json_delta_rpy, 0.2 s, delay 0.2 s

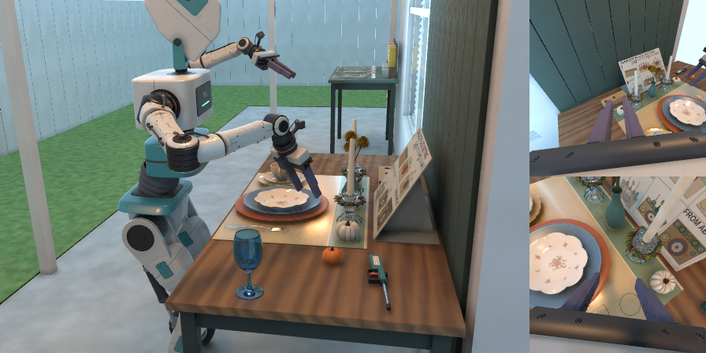R 515 -204 129, 33 34 -88, 71 -70 0, 75. L 406 411 411, 79 -44 -43, -49 -87 0, 20. Base. Camera 611 -1765 679, -14 94 -31, 99 14 -3

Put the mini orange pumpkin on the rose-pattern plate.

{"right": {"position": {"x": 13.9, "y": -46.4, "z": -5.0}, "rotation": {"roll": 0.2, "pitch": 0.1, "yaw": -1.4}}}
